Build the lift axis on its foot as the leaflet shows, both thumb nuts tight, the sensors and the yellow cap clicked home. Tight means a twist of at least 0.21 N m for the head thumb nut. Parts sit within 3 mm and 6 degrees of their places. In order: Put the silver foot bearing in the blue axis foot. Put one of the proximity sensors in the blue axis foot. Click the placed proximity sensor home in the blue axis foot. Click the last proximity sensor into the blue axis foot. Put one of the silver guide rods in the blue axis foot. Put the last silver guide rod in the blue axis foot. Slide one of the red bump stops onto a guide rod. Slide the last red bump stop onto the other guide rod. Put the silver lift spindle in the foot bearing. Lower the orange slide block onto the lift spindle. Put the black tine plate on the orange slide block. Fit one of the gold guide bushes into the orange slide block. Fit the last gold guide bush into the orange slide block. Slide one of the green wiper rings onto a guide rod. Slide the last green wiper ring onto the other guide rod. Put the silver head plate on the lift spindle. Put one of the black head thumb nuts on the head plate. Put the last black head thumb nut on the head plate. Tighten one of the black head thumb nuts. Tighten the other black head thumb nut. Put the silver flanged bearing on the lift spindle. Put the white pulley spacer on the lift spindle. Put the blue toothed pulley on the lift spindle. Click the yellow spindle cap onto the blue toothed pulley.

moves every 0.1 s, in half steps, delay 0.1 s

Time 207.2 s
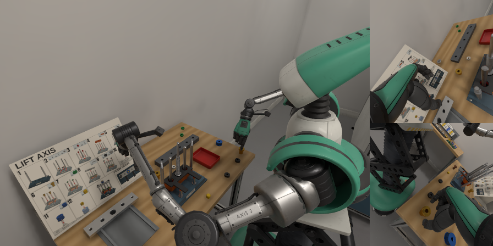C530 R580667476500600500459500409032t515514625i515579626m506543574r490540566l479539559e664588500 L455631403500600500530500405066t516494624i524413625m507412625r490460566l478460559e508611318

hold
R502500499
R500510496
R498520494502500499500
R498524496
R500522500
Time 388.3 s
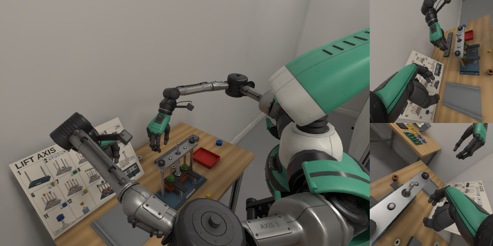C530 R478630425500600499450500414040t515519624i523574625m507574625r491540566l479539559e562585484 L446607367499600500500500400040t515480624i524426625m507425625r490460566l479461559e507572291

Rt500480501i496521501m499473474
Rt500475499i493525498m499473462
Rt500478498i494519497m501486464
Rm501498479
Ri498503499m500498491
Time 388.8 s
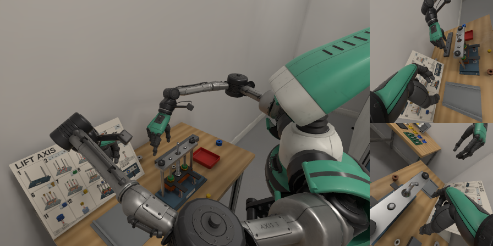C530 R477630425500600499450500414065t515494624i517603625m506544586r491540566l479539559e562585484 L446607367499600500500500400040t515480624i524426625m507425625r490460566l479461559e507572291

Rm500499494
Rt500504501i499499500m500499496
R498502513500506500500t500511502i500494502
R495506529500516500500t500515501i500489502
R486510557500532500500t500513497i500485499
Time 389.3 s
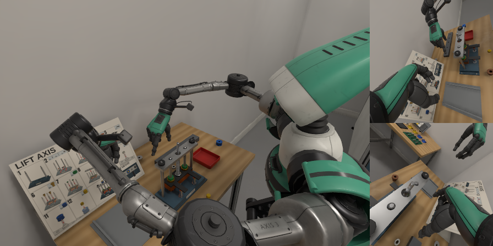C530 R477631426500600500448500414066t515493624i515604624m506544574r491540566l479539559e562585485 L446607367500600500500500400040t515480624i524426625m507425625r490460566l479461559e507572291

R475508584500548500500t500510493i500489497
R459514597500558502500t500510486i500491490
R445526596502562502500t501509486i501490484e507494503
R432548580502564500500t501507497i501494497m500500499e482498489
R424566559502566502500t500499500i500501499m501500500e463506478
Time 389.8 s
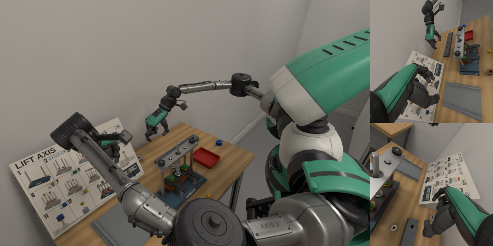C530 R469635447501600499417500445034t516513612i515582615m506544574r491540566l479539559e567585488 L446607367499600500500500400040t515480624i524426625m507425625r490460566l479461559e507572291

R424586541502566502500t500500497i500499495e451514468
R428594528503566504500t500506497i501491496m500500499r500501499l500500499e444520460
R436596518503562504500t501516496i502483495m500500497r500500497l500500498e440524452
R445592510503556504500t500499498i500501497m499500500r499500500l500500501e441528446
R458576506503546504500t500495499i500504497l500500501
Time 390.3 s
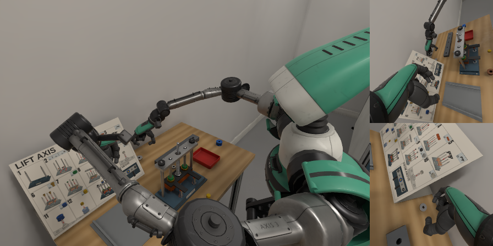C530 R450657458501600499400501502021t516521609i517572611m506544573r491540565l479539558e554589478 L446607367499600500500500400040t515480624i524426625m507425625r490460566l479461559e507572291

R470558502503534504500t500491499i499509499m500500502r500500502
R484542499502522502500
R496532499t500499499
R500520498
R500508500
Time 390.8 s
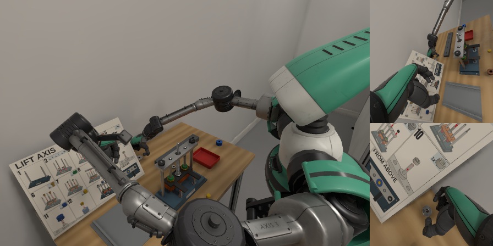C530 R443673459500600500404500529030t516515607i516578608m506544574r490540566l479539559e545596469 L446607367499600500500500400040t515480624i524426625m507425625r490460566l479461559e507571291

hold
hold
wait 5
R500498498
hold
R500498498
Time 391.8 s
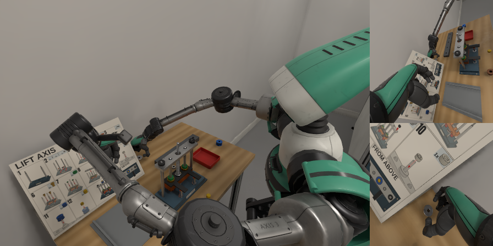C530 R443674459500600500404500529030t516516607i516578608m506544574r490540566l479539559e545597469 L446607367500600500500500400040t515480624i524426625m507425625r490460566l479461559e507572291

hold
hold
R500512502
R501524504
R501528504
R498522502
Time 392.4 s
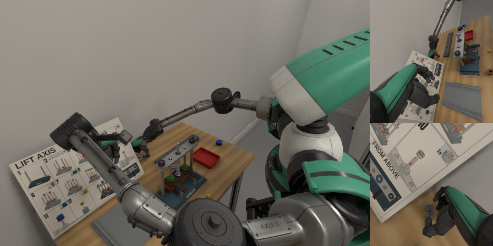C530 R443676459500600500404500529030t516516607i516578608m506544574r490540566l479539559e545598468 L446607367499600500500500400040t515480624i524426625m507425625r490460566l479461559e507572291

R500516500
hold
hold
R502498500
hold
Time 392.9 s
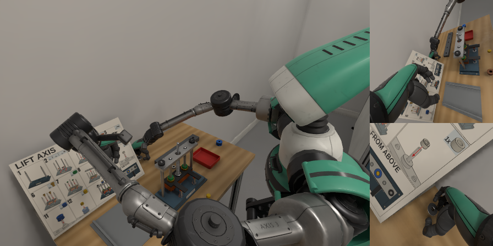C530 R442680460500600500404500529030t516516607i516578608m506544574r490540566l479539559e544600467 L446607367499600500500500400040t515480624i524426625m507425625r490460566l479461559e507571291

hold
Rt500502500i500498500
Rt501508500i501492500
Rt501512500i501489500
Rt501509500i501494500
Rt500501499i500499499m500500499r500500499
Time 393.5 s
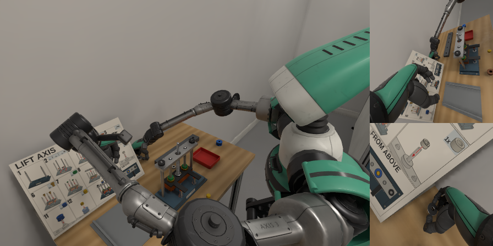C530 R443680460500600500404500529017t517524607i517570608m506544574r490540566l479539559e544600467 L446607367500600500500500400040t515480624i524426625m507425625r490460566l479461559e507572291

Rt500502497i501497497m500500497r500500497l501501498
Rt500506497i501493496
Rm500500497r500500497l501500497
Rt501508498i501491498m500500497r500500497l500500498
Rm500500497r500500497l500500498
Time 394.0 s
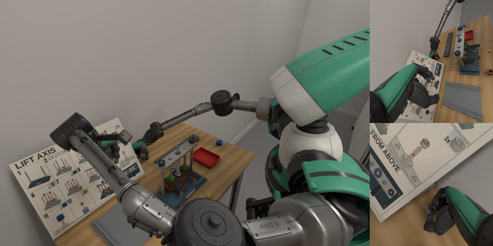C530 R443680460500600500404500529017t517525606i517569606m506544571r490540563l479539557e544600467 L446607367500600500500500400040t515480624i524426625m507425625r490460566l479461559e507572291

Rt501509498m500500497r500500497l500500498
Rt500508498i501492497m500500497r500500497l500501498
Rt500505498i501495498m500500497l500501498
R500496500t500504499i501496499m500500497r500501498l500501498
R500480500l500501498
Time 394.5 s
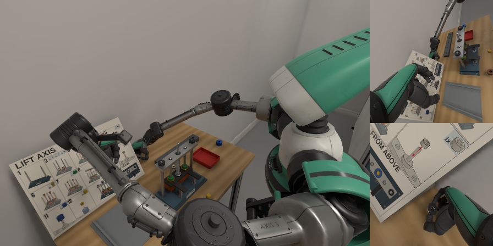C530 R443680460500600500404500529016t517525606i517569608m506544566r491540558l479541553e544600467 L446607367500600500500500400040t515480624i524426625m507425625r490460566l479461559e507571291

R500464500m500501498r499501499e501476508
R504458499r499501499
R509458492
R523450481t500505499i500495498r500502499l500500499
R539438468t500506498i500494497
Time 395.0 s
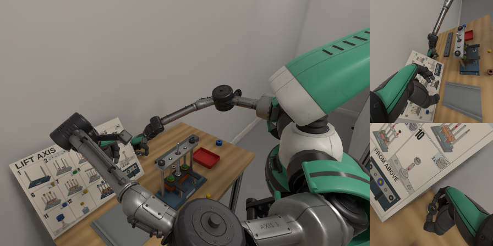C530 R444670459500600500404500529017t517525606i517569608m506545563r490541557l478541552e546595470 L446607367500600500500500400040t515480624i524426625m507425625r490460566l479461559e507572291

R557424455500494500500t500507498i501493497
R567412445500486500500t500508498i501492497e547444542
R571406442500480498500t501509497i502491496
R572406440500478498500m500500499
R572410440498476498500
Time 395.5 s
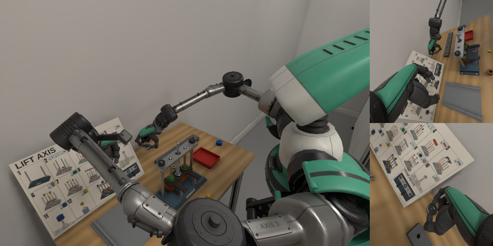C530 R460649446499600501402499518017t517525606i517569608m506545563r490543556l478541551e557583480 L446607367500600500500500400040t515480624i524426625m507425625r490460566l479461559e507571291

R572410438497474496500e541464521
R573412435499474496500e535460514
R573412433500474498500
R575414431500474498500
R573418431500476498500
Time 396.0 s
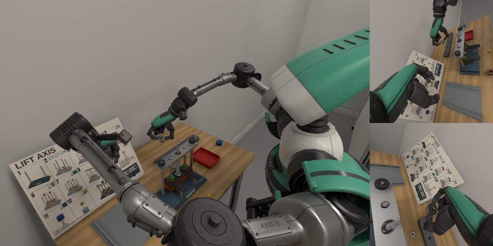C530 R479625429499600500400499495017t517525606i518569608m506545562r490543556l478541551e568573486 L446607367500600500500500400040t515480624i524426625m507425625r490460566l479461559e507571291

R564426437500478498500
R555436447499480496500
R541454460499484496500e507476495
R527472472498490498500
R515498485
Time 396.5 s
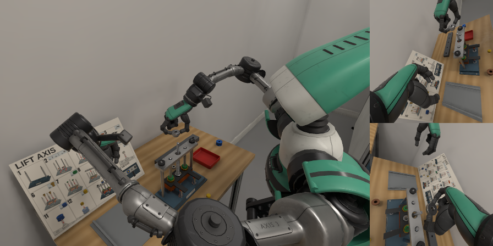C530 R494609415500600501402500478017t517525606i518569608m506545562r490543556l478541551e572567486 L446607367500600500500500400040t515480624i524426625m507425625r490460566l479461559e507571291

R505514495500498500500
R500516498
hold
hold
hold
hold
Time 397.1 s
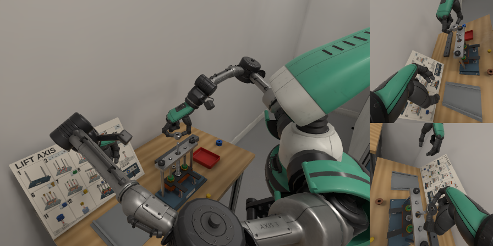C530 R495611414500600500403500477017t517525606i518569608m506545562r490543556l478541551e572567486 L446607367499600500500500400040t515480624i524426625m507425625r490460566l479461559e507572291

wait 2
R504510501
R506522501
R504526501
R500522502
R500516500
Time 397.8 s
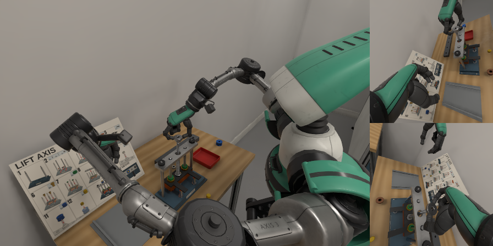C530 R496615414500600500403500477017t517525606i518569608m506545562r490543556l478541551e573569487 L446607367499600500500500400040t515480624i524426625m507425625r490460566l479461559e507572291

R500512500
hold
hold
hold
R500510500
